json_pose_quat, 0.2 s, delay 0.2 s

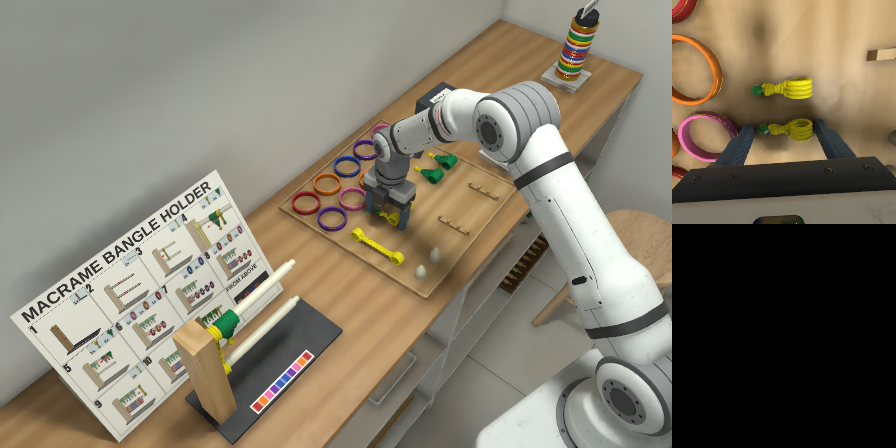R 681 -39 18, 0 0 -100, -95 -31 0, 79. Base. Camera 15 547 1015, 54 -36 -76, -56 -83 0
{"arm": {"position": [0.681, -0.039, 0.018], "rotation": [0.001, -0.808, 0.589, 0.001], "gripper": 0.079}, "base": [0.000, 0.000, 0.000]}

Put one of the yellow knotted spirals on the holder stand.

{"arm": {"position": [0.682, -0.039, 0.018], "gripper": 0.040}}
